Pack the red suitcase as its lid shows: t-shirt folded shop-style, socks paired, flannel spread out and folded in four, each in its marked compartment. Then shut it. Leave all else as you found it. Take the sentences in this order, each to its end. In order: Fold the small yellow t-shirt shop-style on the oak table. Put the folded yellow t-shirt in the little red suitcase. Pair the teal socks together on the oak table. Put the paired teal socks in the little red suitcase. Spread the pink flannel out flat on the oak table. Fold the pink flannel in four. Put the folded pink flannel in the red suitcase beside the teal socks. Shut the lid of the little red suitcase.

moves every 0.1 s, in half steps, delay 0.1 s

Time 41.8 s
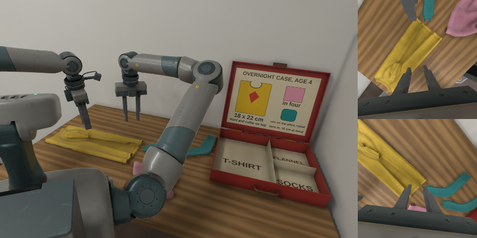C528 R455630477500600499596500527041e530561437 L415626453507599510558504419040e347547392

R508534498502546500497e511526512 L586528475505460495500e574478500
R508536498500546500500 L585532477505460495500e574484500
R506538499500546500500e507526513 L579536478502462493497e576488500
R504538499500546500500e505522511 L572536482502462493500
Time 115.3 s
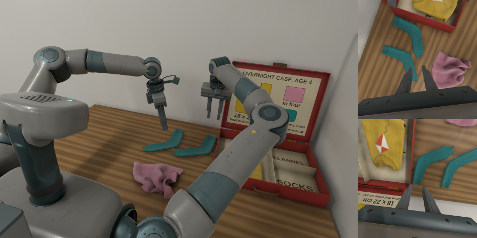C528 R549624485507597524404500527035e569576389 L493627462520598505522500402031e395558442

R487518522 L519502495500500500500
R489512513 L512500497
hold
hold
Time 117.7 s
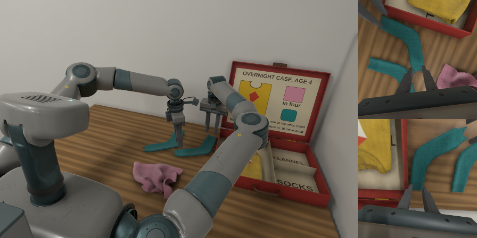C528 R551652495506599513407500538032e563591402 L511651463514599502519500402031e419573444

R501544506 L510550500
R500530502500502500500 L504536499
R498520499 L500522498
R498512499 L498514499
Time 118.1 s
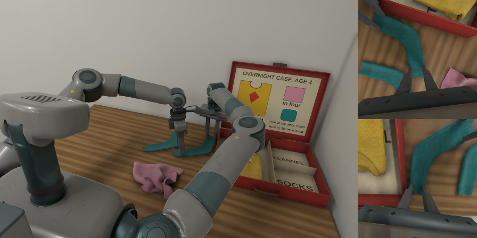C528 R552659496505599512408500540032e562595403 L513659463513599503518500402031e421577445

R498510499 L498510499
R498510499 L498512500
R498510499e495504505 L498510500
R498506499 L498506499
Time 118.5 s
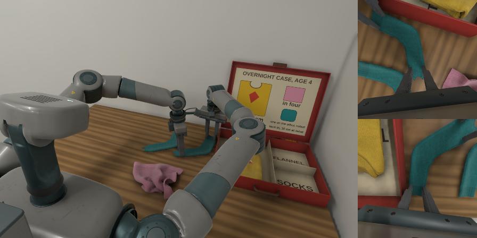C528 R552661496506599513408500540032e563596403 L513661463513599503519500402031e421578445

hold
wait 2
R498500499 L498502499
R498500499500500500493 L498502499500500500493
hold
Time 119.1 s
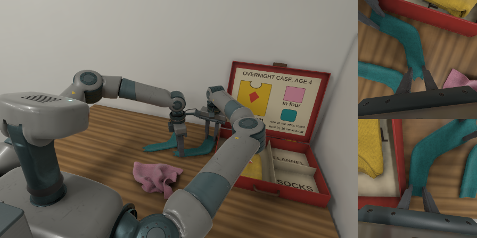C528 R552661496506599513408500540032e563595403 L513662463513599503519500402031e421578445

hold
hold
hold
hold
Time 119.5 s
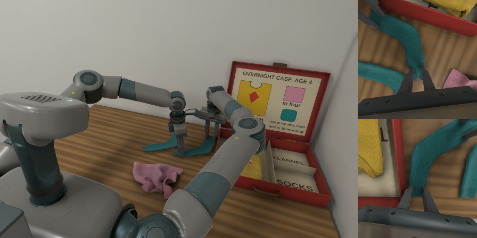C528 R552662496505599512408500540025e563596403 L513662463513599503519500402024e421578445

R500500498500500500496 L500502498500500500496
hold
hold
hold
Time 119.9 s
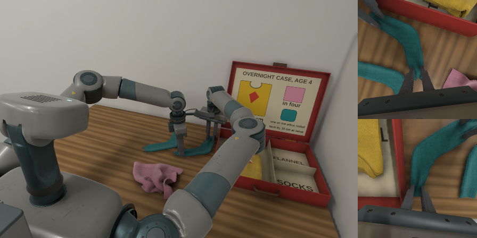C528 R552662496505599512408500540021e563596403 L513662463513599503519500402021e422578445

R498500499500500500494 L498502499500500498494
hold
hold
hold
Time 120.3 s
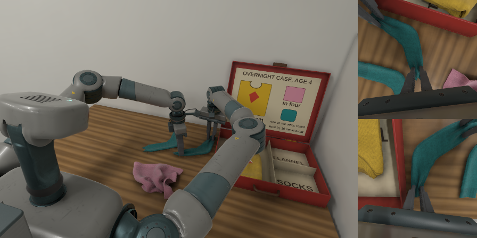C528 R552662496505599512408500540015e563596403 L513662463514599503519500402015e421578445

R498500499500500500496 L498502499500500500495
hold
R498500499500500500494 L498502499500500500495
R498500499500500500494 L498502499500500500495
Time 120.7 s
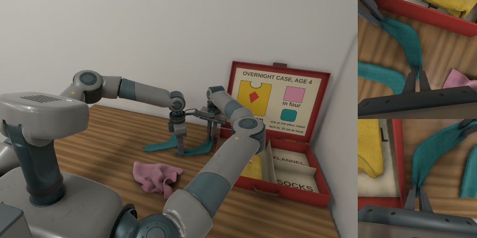C528 R552662496505599512408500540004e563596403 L513662463514599503519500402004e421578445

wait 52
R498482499 L498486499
R498466499 L498470499
R496456499 L498458499e502484491
R493458498 L494458499
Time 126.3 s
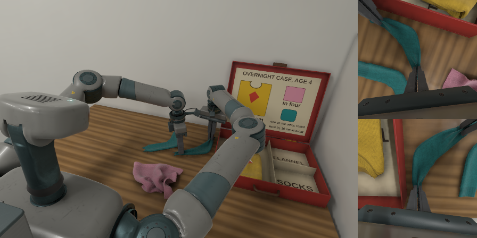C528 R552659496505599512408500540004e562594403 L513659463514599502519500402004e421577445

R488464501 L489464499
R482470502500498498500 L484470500500498500500
R473472507500496498500 L476474502
R463474509 L468474504500496500500
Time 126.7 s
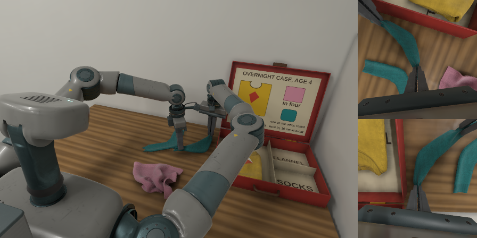C528 R551653496505599512408500539004e560592404 L512654463514599503519500402004e420574444

R455476511502496500500 L460478506500496500500
R450480512502494500500 L456480505500494500500
R445482511500494500500 L452482506500494500500e462484505
R441484512500494500500 L450484506498494500500e460482504
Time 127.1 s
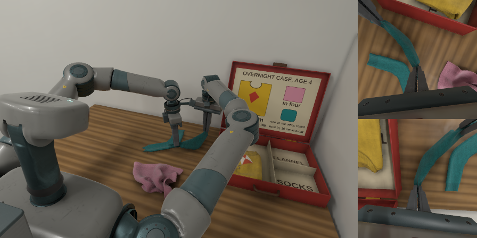C528 R544649498505599513407500537004e557590406 L506650464514599503521500402004e413571445

R437486513500494500500 L446486507498494500500e456486505
R436490516500494500500 L444490508500494500500
R436492516500492500500 L442492508500492500500
R434494516500492500500 L442494508
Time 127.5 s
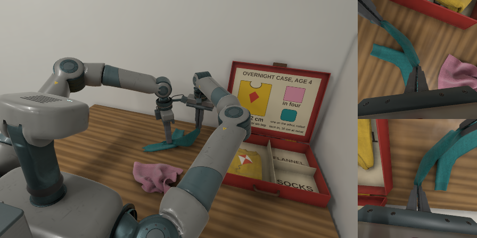C528 R532647502505599513406500533004e548589411 L496648466514599503525500403004e403567446

R436496516500492500500 L444496508500492502500
R438498515500494500500 L446498507500494502500
R441500512502494500500 L450500506500494502500e460494504
R445502511502494500500 L454502505500494500500e462496503
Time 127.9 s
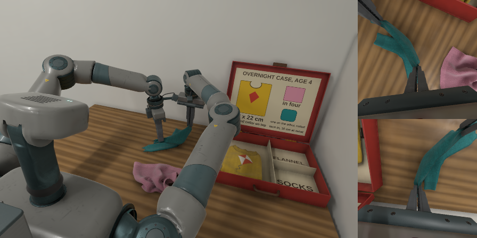C528 R521647505504599513404500529004e541589415 L486647467513599504530500404004e394566447

R451506510 L458504504500494500500e466498504
R457508509500496500500 L464508503e470504505
R465510509 L470510503498496500500
R472512505500496502500 L476512502
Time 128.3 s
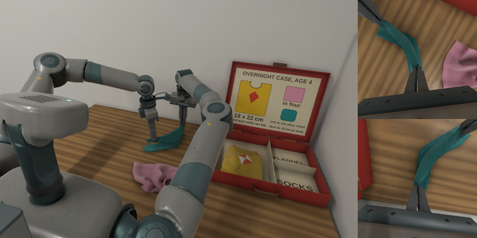C528 R514648507504599513404500526004e538589417 L480648468513599505532500405004e389565447

R482514502 L484514502
R490518500 L490518500
R496524499 L495526497
R498530499 L498530499
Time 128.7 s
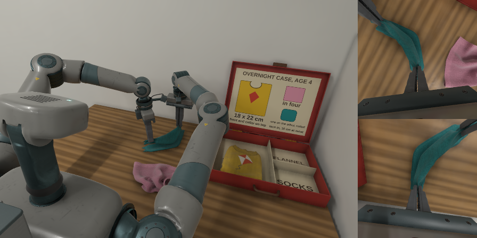C528 R510651508503599513403500525004e536591418 L477651469513599504533499406003e387566448

R500522498 L500522498
L501510498502498500500
hold
hold
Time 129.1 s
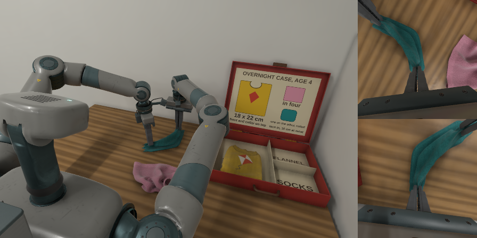C528 R510655508503599513403500525004e536593418 L477655469513599504534499406003e387568449

R499498496 L498498499500500500500
hold
hold
L500498498
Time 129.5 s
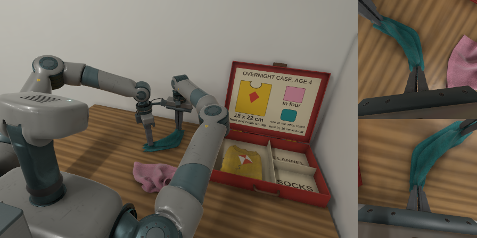C528 R510655508503599513403500525004e537593418 L476655469513599505534500406003e387568449

hold
R501498498 L501498498
hold
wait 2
R502490493 L503490495
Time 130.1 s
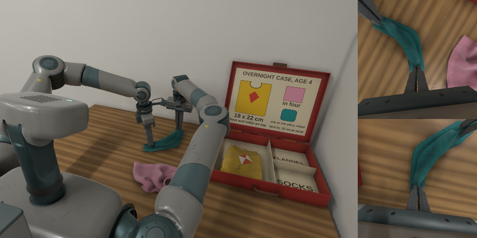C528 R510655508503599513403500525004e537593418 L477655469513599504534500406003e387568449

R508482490 L508484492
R509476487 L510476489
R511476487 L511478487e513490493
R509490487 L509488487
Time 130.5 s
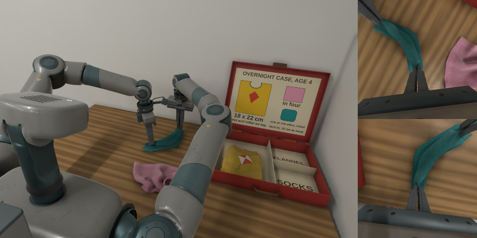C528 R511652506503599514403500525004e538592417 L478653468513599505534500406003e388567448

R510502489e506500499 L510502489
R510512489e508502498 L510512489
R508516490 L510516491
R502518493 L503518495
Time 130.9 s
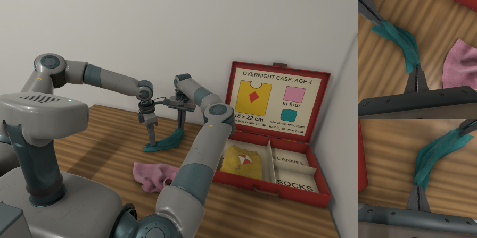C528 R513653505503599513403500525004e541590416 L480654466513599504534500406003e390566447

R496518501 L496518501
R491520506 L489520505
R487520507500500498500 L487520507
R487518507 L487518507
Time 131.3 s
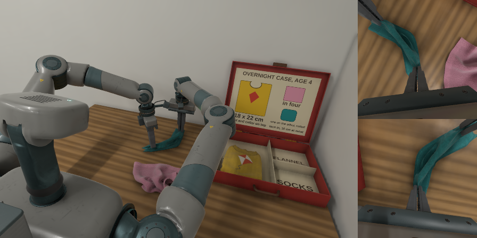C528 R513657505503599513403500525004e541592416 L479657467513599504534500406003e390567448

R489514507 L489514507
R489512507 L489512507
R491510504 L489510507
R493506504 L493508504
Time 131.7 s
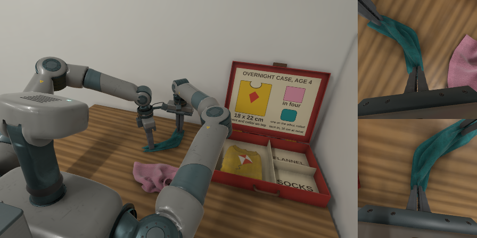C528 R511660507504599513403500525004e538594418 L478660468513599504534500406003e388569449

R496502501
hold
hold
R500500498500500500512 L498498500500500500512
R500500498500500500519 L499500502500500500519
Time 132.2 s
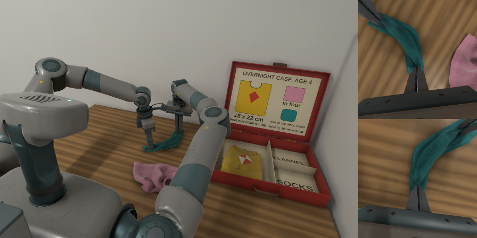C528 R510660507504599513403500525004e537595418 L477661469513599504534500406003e388570450

L499500502
R500498498500500500506 L499500502500500500506
R501498498
R501498496500500500507 L498498500500500500507
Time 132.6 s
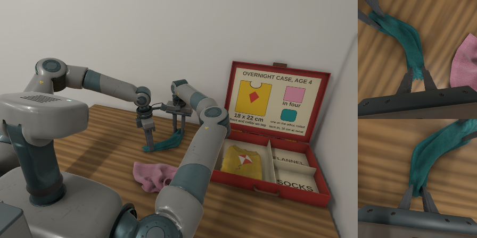C528 R510661508504599513403500525029e537595418 L477661469513599504534500406028e388571450

hold
R500496498500500500503 L498496500500500500503
R500488498 L500488498
R500478498500500500503 L500478498502500500503
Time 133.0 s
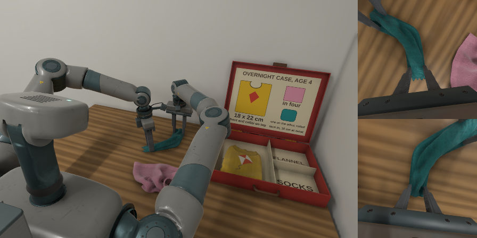C528 R510661507504599513403500525039e538595418 L477661470513599504534500406038e387571450

R497470497 L500470498e502488493
R499464496500500500505 L497466497502500500505e498486492
R503444489 L493460496501500498500e486484493
R511420479502500500504 L486454493501500494504e471482493
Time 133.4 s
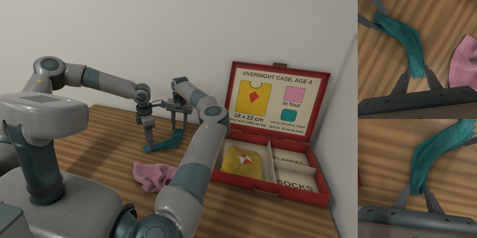C528 R510656507504599513403500525047e537593418 L477657470513599505534500406046e387568449

R516402471502502500500 L481450490502500491500
R519396467500502500505 L479448489504500491505
R517396469 L479448489504500491500
R518398471500502500504 L479448491504500491504
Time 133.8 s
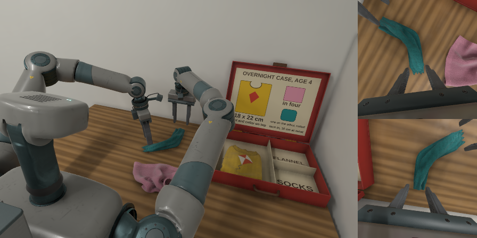C528 R513639503504599514403500525056e539582414 L473648468518598507534500406055e379563446

R520400470500502500500 L479448489502502491500
R520404470 L479450489502500491500
R513432476 L485464491502500493500e473490490
R505464486 Le488494495
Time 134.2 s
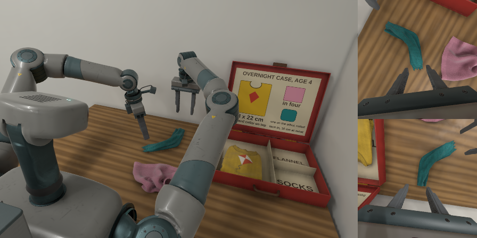C528 R516624499504599514404500526060e540576410 L470640467523597508534500406059e372561444

hold
hold
hold
R492498492500516500500 L484492494501500496508
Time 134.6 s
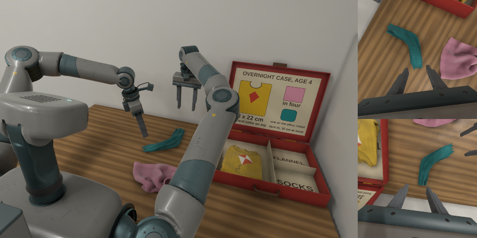C528 R517620497504599513404500526060e540574410 L469638467524597509534500406059e370560443

R485498487500530502500 L469484489502500493516
R479498482503542503500 L452478487504498491500
R474498480503544503500 L443476485503498489508
R476498477503544503500 L436474483503498489500e416500477
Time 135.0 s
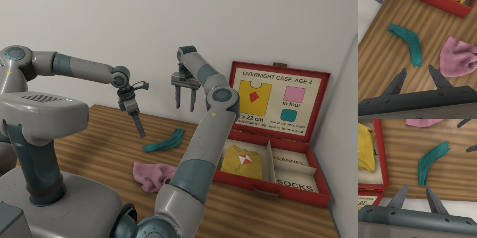C528 R515620496505599513408499540060e540573409 L465636465527596510534500406075e364560442

R471498476501544504500 L431472480503498489508
R471498474501544504500e493486496 L426472477504498491500
R469498475501544504500e491484496 L424470475504498491508
R469498473501544504500 L421470472504498491500
